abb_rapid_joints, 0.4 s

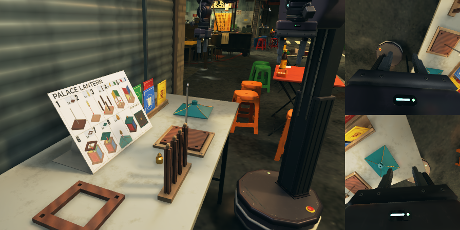R joints 89 68 -95 104 -84 -2 6, 444 -342 1124, 0 0 -100, -87 -50 0, 50. L joints 113 68 -114 110 -84 7 10, 437 339 1174, 0 0 -100, 87 -50 0, 50. Torso joints 944. Base. Camera 1048 992 1295, -28 -88 -37, -95 30 2
T_ROB_R: MoveAbsJ [88.5,68.3,-94.9,104.4,-84.0,-2.0,6.2], vmax, fine, tool0;
T_ROB_R: g_MoveTo 49.9;
T_ROB_L: MoveAbsJ [112.5,68.2,-114.4,109.6,-83.9,6.5,10.0], vmax, fine, tool0;
T_ROB_L: g_MoveTo 49.9;
Set_torso [944.3];
Set_base [0.0,0.0,0.0];

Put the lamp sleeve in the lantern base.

T_ROB_R: MoveAbsJ [88.5,69.3,-94.9,105.0,-83.8,-2.0,5.8], vmax, fine, tool0;
T_ROB_L: MoveAbsJ [112.8,68.4,-114.1,110.7,-84.3,6.4,11.0], vmax, fine, tool0;
Set_base [39.5,51.0,-0.5];
